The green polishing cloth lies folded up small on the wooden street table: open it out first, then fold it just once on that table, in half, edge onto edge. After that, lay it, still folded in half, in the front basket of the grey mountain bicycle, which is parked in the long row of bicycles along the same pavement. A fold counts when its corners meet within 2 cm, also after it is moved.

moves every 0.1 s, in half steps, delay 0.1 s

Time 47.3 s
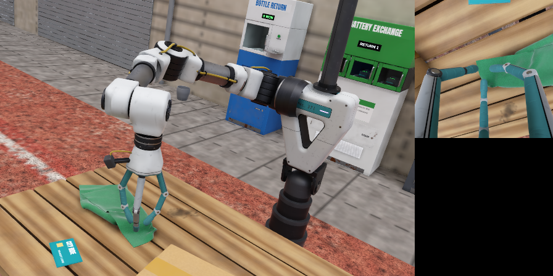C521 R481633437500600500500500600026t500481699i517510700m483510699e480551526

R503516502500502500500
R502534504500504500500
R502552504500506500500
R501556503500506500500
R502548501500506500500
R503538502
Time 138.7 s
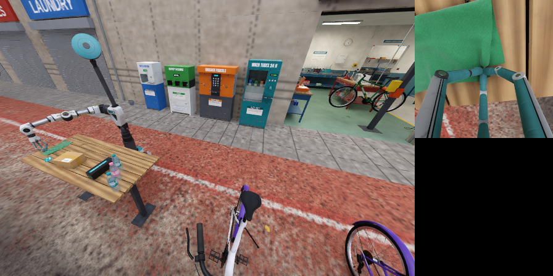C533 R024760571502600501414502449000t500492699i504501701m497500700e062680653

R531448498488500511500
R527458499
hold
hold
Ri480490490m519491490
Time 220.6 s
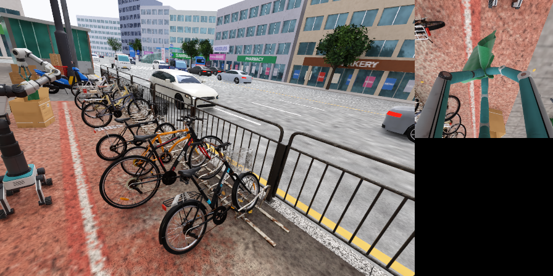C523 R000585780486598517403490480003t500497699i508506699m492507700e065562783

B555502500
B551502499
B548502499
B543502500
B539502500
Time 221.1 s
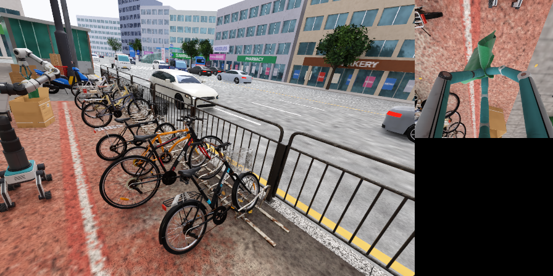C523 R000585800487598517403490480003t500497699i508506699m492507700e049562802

B535501500
B531501500
B526501500
B521501500
B517501500
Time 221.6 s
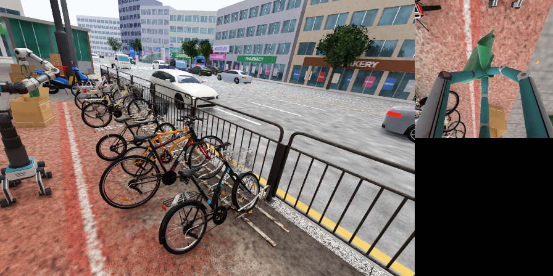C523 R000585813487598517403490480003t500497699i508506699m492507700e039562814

B513501500
B508501500
hold
B503500499
B506500497
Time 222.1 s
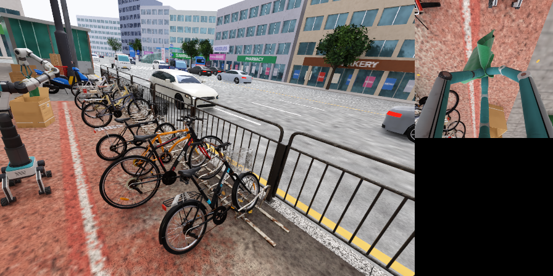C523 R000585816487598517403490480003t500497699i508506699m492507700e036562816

B512500495
B517500493
B522500490
B527500488
B532501487
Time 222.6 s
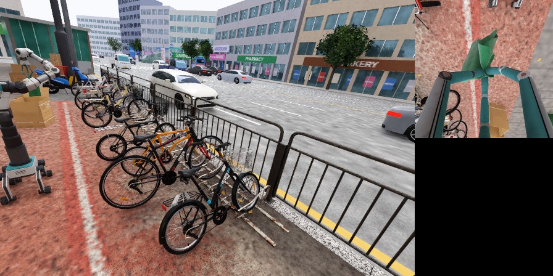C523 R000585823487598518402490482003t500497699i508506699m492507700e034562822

B536501485
B540501483
B545500482
B549500480
B553500478
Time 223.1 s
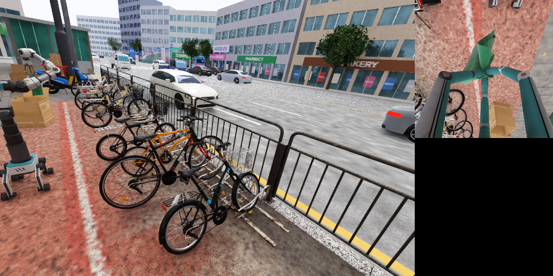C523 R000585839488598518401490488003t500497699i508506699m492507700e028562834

B556500476
B560500475
B563500474
B566501473
B568501471
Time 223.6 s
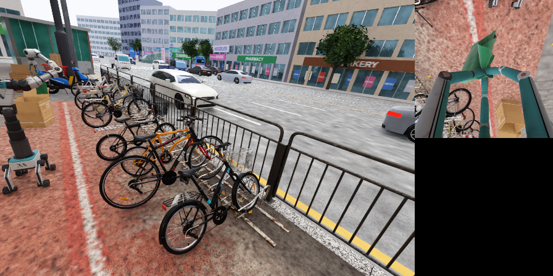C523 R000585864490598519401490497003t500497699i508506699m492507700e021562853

B571500470
B573499470
B575500469
B577500468
B578500467
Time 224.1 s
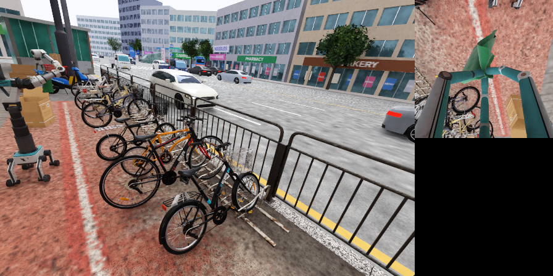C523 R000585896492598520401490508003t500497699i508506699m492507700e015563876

B579500467
B580500467
B580500467
B580499467
B580499467
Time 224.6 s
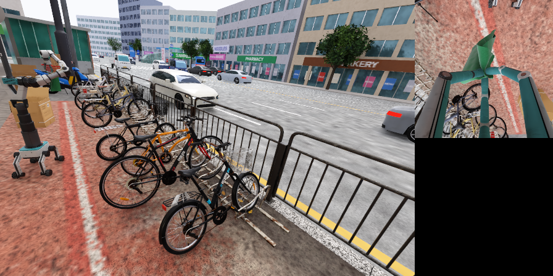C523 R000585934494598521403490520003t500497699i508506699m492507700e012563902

B579499467
B578500467
B577500468
B576500468
B573500469
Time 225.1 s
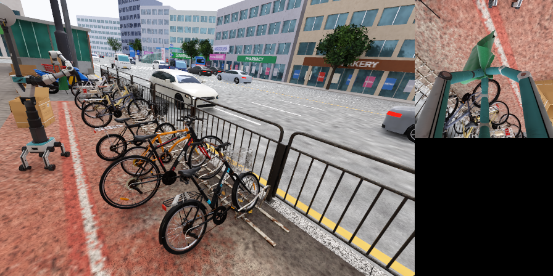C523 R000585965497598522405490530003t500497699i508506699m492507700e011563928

B571500470
B569500471
B567500472
B564500474
B561501475
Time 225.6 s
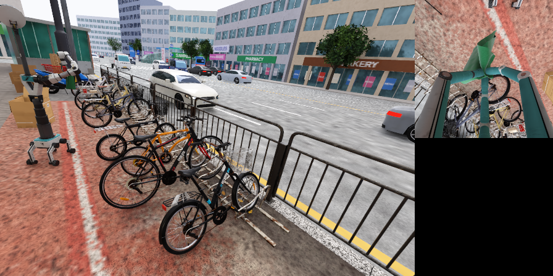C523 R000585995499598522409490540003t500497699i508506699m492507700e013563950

B557501476
B553500478
B549500480
B546500481
B542501482
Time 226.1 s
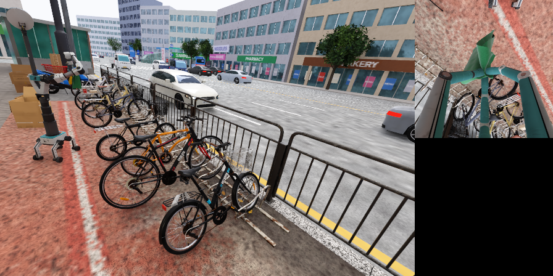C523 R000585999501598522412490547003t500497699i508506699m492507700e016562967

B537500484
B532501487
B528500489
B523501490
B518500492
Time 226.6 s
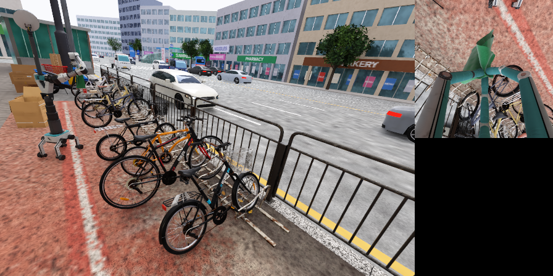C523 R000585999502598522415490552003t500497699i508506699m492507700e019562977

B513501494
B508500497
hold
hold
hold
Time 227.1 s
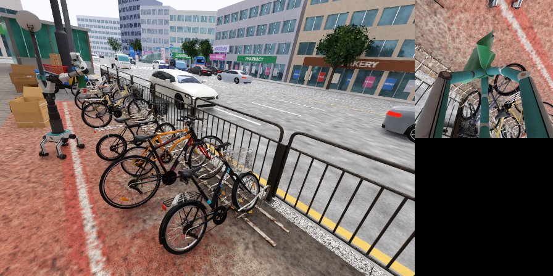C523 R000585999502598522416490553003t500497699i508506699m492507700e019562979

hold
hold
hold
hold
hold
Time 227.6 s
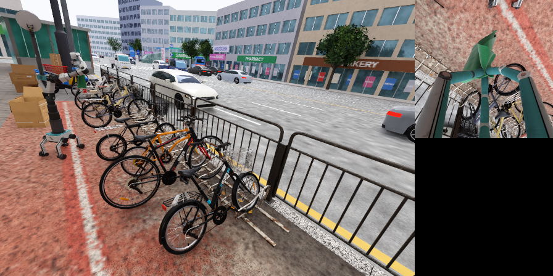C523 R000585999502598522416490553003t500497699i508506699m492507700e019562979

hold
hold
hold
hold
hold
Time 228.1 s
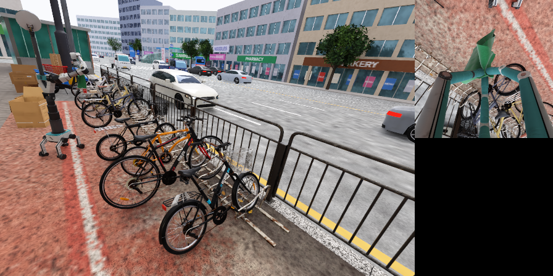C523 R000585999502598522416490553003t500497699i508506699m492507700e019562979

hold
hold
hold
hold
hold
hold
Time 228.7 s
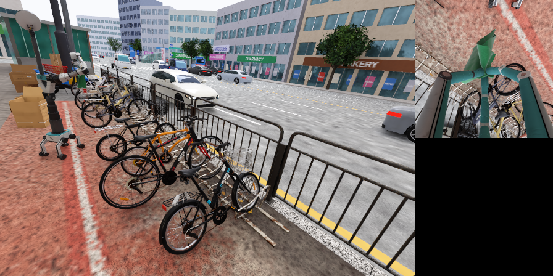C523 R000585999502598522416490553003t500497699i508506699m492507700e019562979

hold
hold
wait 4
B501500500
B502498501
B505495502
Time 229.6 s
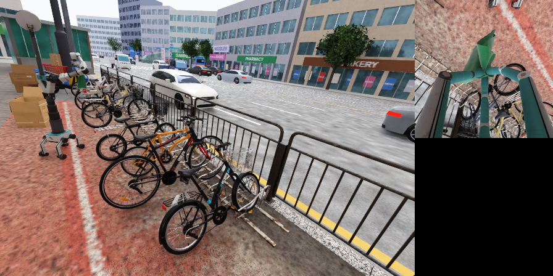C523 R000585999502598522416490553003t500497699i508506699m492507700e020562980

B508492504
B512490505
B515487507
B518484508
B521482509
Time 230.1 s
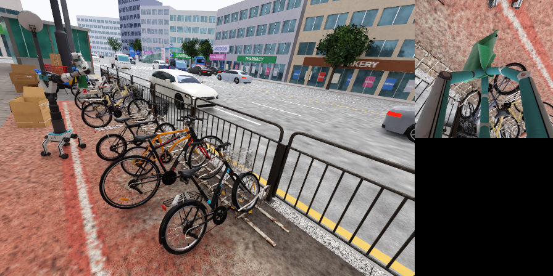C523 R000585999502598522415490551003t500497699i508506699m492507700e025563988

B523480510
B526478511
B529475513
B532472514
B535470515
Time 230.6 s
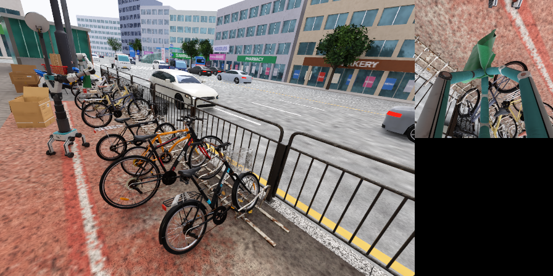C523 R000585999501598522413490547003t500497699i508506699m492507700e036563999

B537468516
B540466518
B542464519
B545462519
B546461520
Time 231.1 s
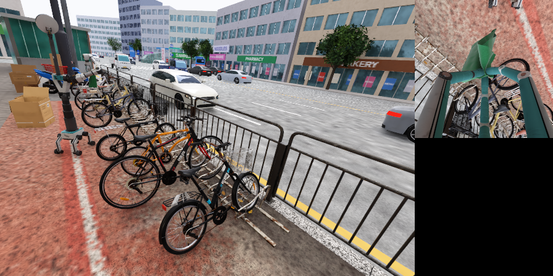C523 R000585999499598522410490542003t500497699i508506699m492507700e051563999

B548459521
B550457522
B553456523
B554455524
B555453524
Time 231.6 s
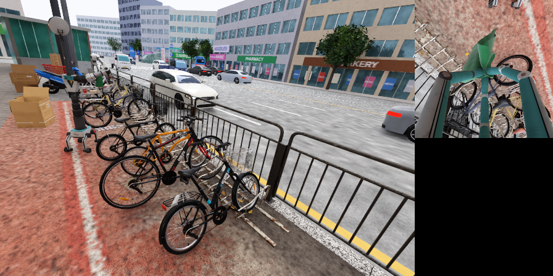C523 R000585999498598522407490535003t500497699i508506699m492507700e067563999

B556452524
B558451525
B559450526
B560449526
B561449526
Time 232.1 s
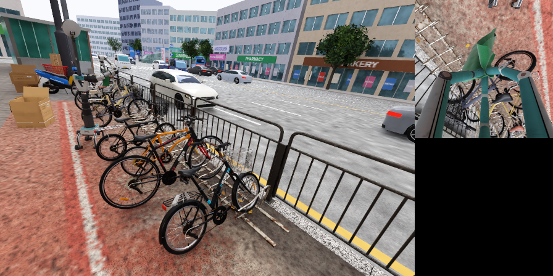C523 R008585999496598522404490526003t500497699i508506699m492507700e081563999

B562449527
B562448527
B562448527
B562448527
B562448527
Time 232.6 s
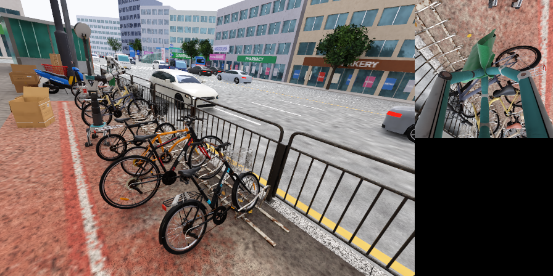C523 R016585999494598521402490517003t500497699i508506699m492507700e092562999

B562448527
B561448527
B561449526
B560449526
B560450526
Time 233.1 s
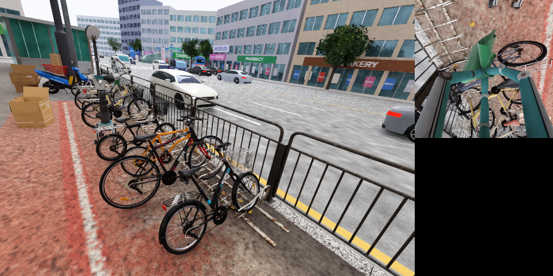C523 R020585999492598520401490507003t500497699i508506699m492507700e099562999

B558450526
B557452525
B555453524
B554454523
B553455523
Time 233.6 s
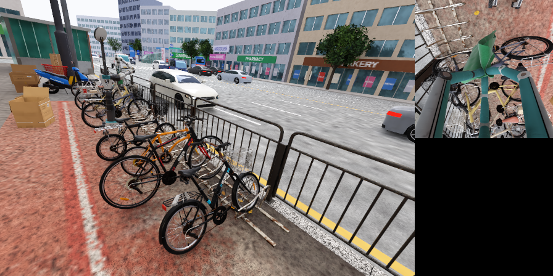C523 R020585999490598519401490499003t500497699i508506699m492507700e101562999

B552457522
B549459521
B547460521
B545461520
B543463519
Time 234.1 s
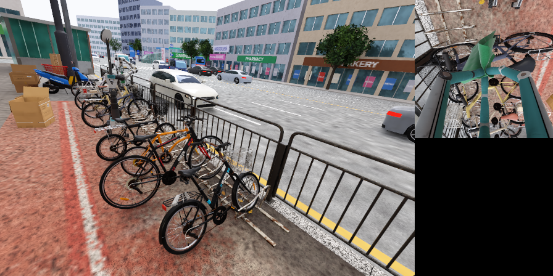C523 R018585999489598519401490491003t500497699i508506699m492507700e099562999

B540465518
B538468517
B535470515
B533472514
B530474513
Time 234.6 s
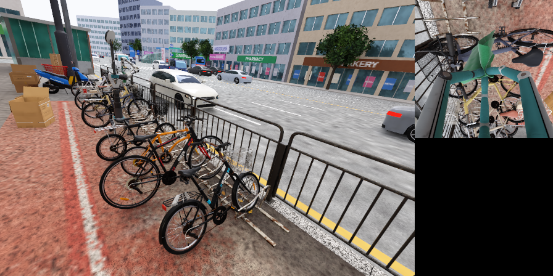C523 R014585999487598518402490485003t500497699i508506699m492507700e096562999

B527476512
B524479511
B522481510
B519484508
B516486507
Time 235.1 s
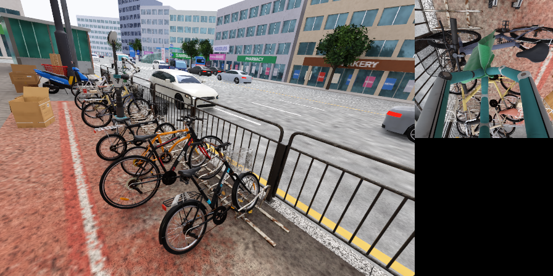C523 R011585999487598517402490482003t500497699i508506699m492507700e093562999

B512489505
B509492504
B506495503
hold
hold
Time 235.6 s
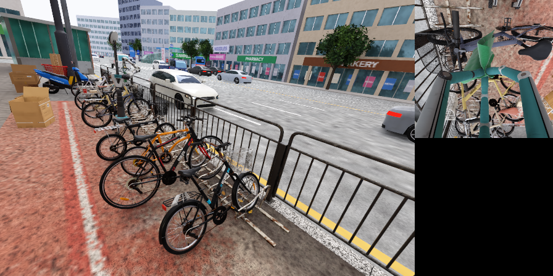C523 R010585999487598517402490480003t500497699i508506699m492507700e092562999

hold
hold
hold
hold
hold
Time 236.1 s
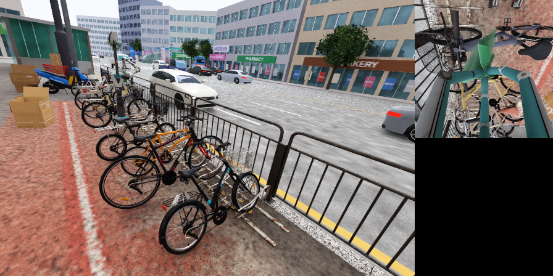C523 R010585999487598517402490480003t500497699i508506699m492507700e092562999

hold
hold
hold
hold
hold
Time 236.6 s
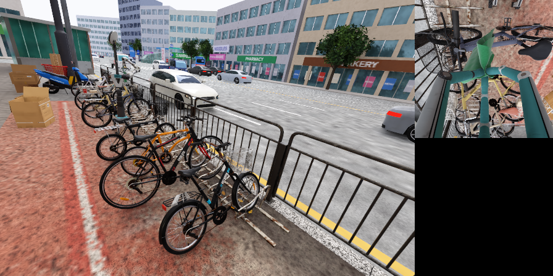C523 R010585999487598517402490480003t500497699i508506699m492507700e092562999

hold
hold
hold
hold
hold
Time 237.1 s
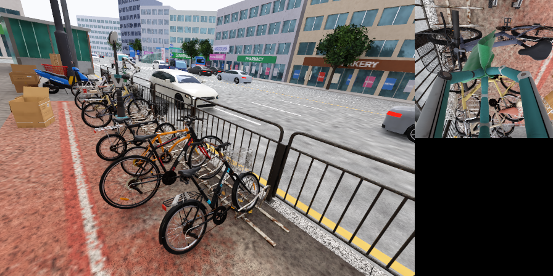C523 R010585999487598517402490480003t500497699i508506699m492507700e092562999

hold
hold
hold
hold
hold
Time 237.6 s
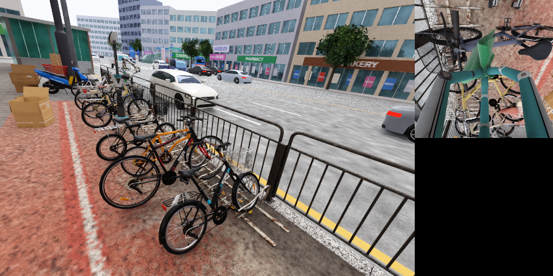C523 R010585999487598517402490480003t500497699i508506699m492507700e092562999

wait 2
R507498512501486496500e516506496
R512498529504470493500e523506494
R519498547505458489500e528506491
R525498557505452489500e530506490
R528498567505452489500e530508490
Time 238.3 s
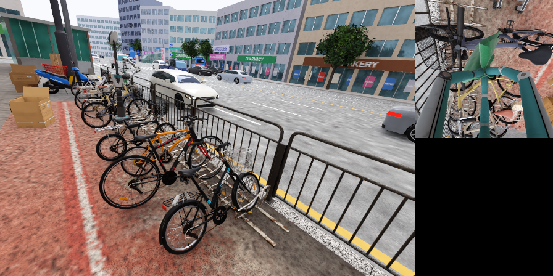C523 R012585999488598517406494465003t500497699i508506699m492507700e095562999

R531500574505452489500e528508491
R534500583506452487500e523508492
R534502589506450487500e521508494
R536502596506450487500e516510496
R536502598506450487500e514506496
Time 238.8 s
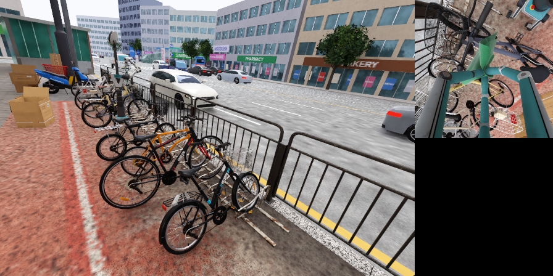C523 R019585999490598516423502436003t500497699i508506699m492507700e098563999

R537504601506450487500e510496493
R535504602508452488500e509488490
R535504602507452490500e504490493
R532506603507452490500e494494500
R532508603508450488500i482488492
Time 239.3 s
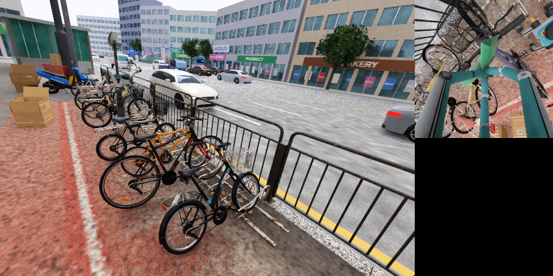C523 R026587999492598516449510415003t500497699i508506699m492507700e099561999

R530508605508450488500
R528508604508450488500
R526508602506450487500
R524510603506450487500
R524512603508452488500
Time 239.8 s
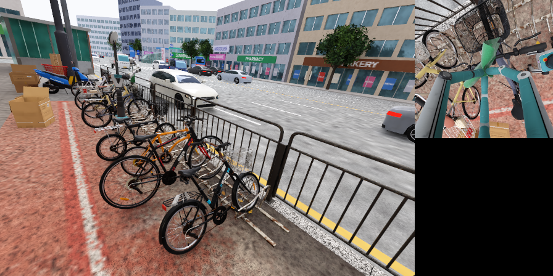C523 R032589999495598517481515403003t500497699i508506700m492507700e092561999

R522512604508452488500
R522514602508452488500
R520518604508450488500
R518522603508450488500
R516528601508450488500
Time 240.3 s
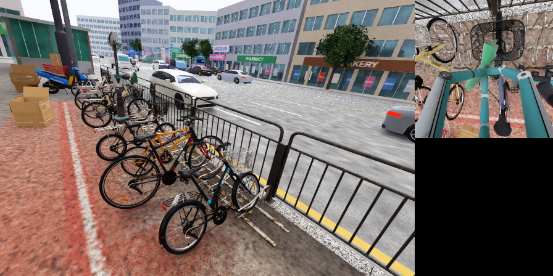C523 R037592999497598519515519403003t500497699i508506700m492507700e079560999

R517534597508450488500
R515548584508450488500
R514562567508452488500
R511572547506452487500
R512576531506452487500
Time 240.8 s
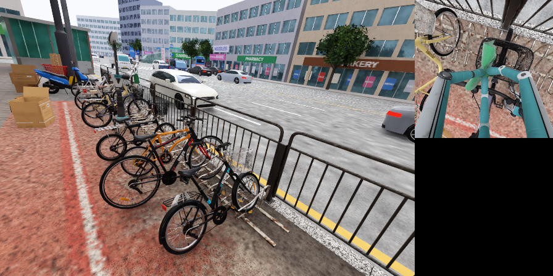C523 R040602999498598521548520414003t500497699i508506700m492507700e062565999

R507574519506450487500
R506570508508450488500
R503560503507450490500
R502552499505452489500
R499544496505460491500
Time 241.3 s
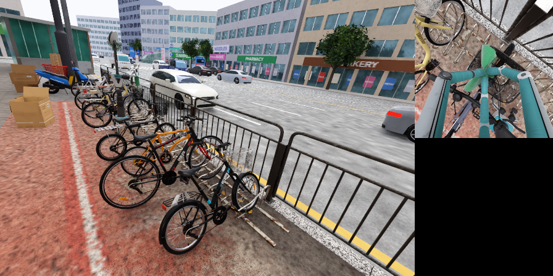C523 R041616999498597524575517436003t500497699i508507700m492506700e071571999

R498536493504468493500
R498522493
hold
R500500494500496500500
hold
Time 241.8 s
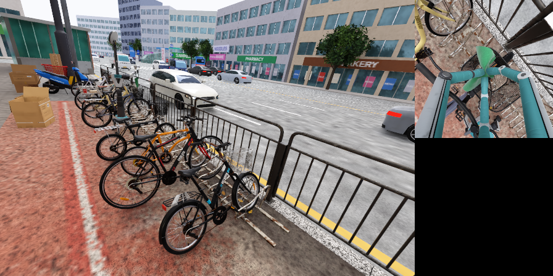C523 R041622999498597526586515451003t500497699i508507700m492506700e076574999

hold
hold
hold
hold
hold
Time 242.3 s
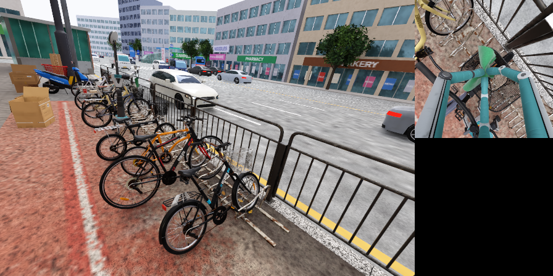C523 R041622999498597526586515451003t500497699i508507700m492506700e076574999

hold
hold
hold
hold
hold
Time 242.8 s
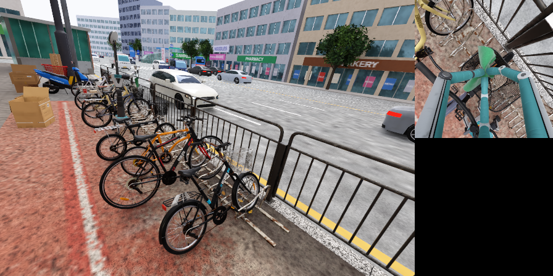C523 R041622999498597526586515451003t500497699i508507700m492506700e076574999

hold
hold
R489518503499512502500
R479540508499524504500
R468564516500534508500
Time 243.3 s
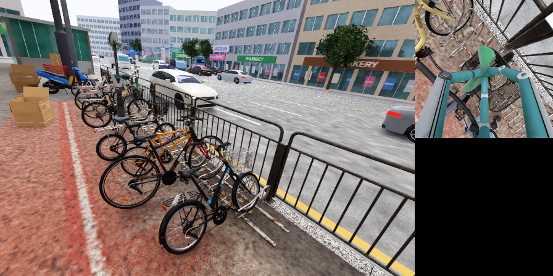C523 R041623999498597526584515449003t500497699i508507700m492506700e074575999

R466578517500536508500
R470584516499536510500
R471588512499536510500
R471590512502534509500
R476592510502530509500
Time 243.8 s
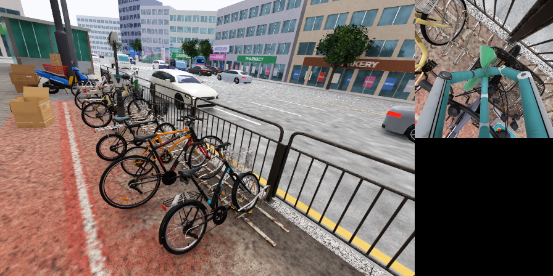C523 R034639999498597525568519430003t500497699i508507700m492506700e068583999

R481594507500522506500
R487594502501516504500
R489594501501510502500
R492594498501506502500
R495594496
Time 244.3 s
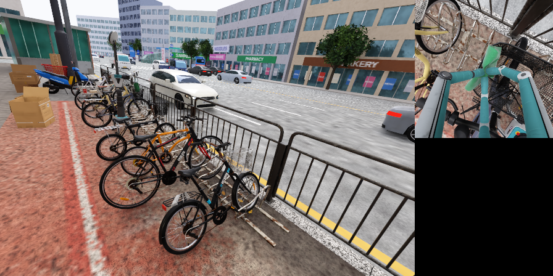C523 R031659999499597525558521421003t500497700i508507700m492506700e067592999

R497590495
R498578493500502500500
R500562492
R500538492
hold
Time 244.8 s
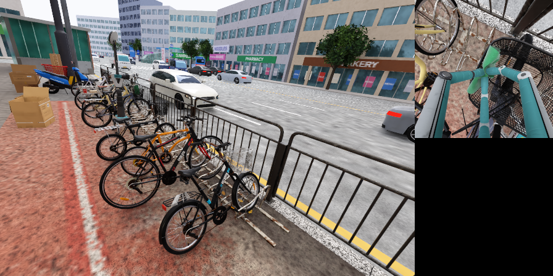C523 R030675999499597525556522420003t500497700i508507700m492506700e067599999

hold
hold
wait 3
R502496492
hold
hold
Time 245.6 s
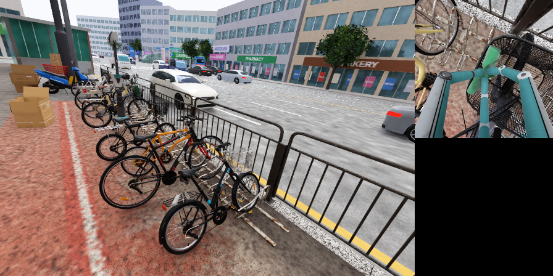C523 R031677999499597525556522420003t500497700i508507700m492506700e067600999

hold
hold
R500518492498500501500
R503540490496500501500
R510562488494500500500
R517570486492498500500
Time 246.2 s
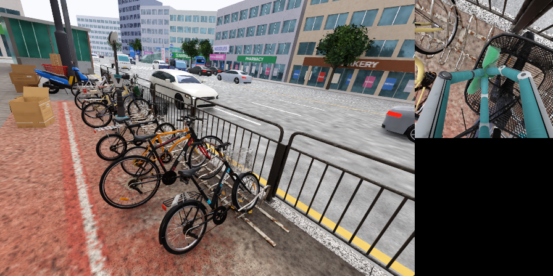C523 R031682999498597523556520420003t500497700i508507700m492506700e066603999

R530566482490494499500
R546558478488490497500
R557550475488486497500
R561544468487482494500
R563540462487478494500
